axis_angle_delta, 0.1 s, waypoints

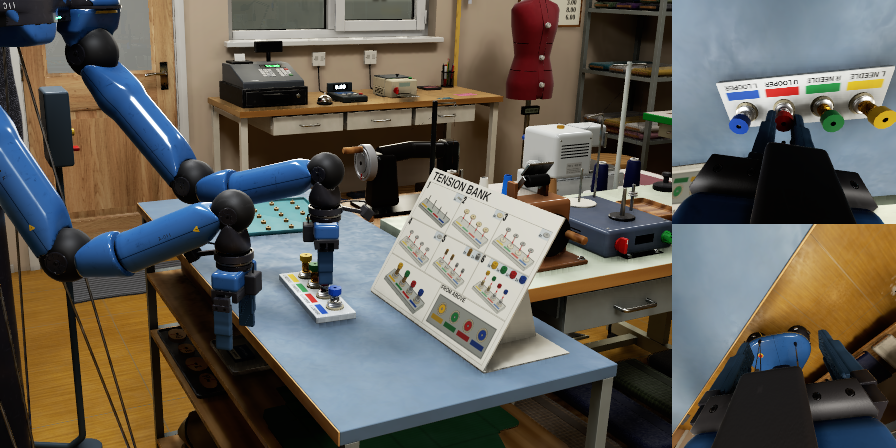R 556 -139 47, 0 0 -100, 0 -100 0, 94. L 640 139 63, 0 0 -100, -35 94 0, 24. Base. Camera 1086 -1371 652, -26 92 -29, 96 27 1

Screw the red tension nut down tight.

right position: 0.0 0.0 0.0
left position: -0.1 -0.1 0.0; rotation: 0.00 0.00 -1.00 13.5; gripper: 3.4
base: 0.0 0.0 0.0
